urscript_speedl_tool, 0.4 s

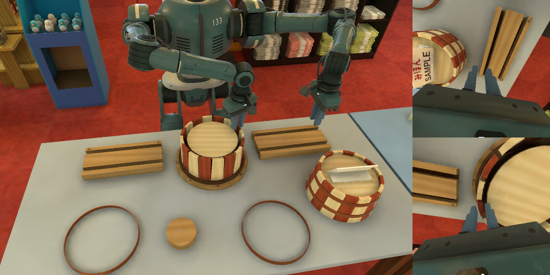R 119 695 771, 0 100 2, -85 1 -53, 19. L 372 631 732, 0 100 -1, -16 1 99, 19. Base. Camera 830, 1 70 71, 100 -1 0

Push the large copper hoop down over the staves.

speedl(in_tool([-0.006, 0.048, -0.129, 0.00, 0.00, -0.23]), a=5) # right
rq_move(211) # right
speedl(in_tool([0.000, 0.000, 0.000, 0.00, 0.00, 0.00]), a=5) # left
rq_move(211) # left
set_base([0.000, 0.000, 0.000])
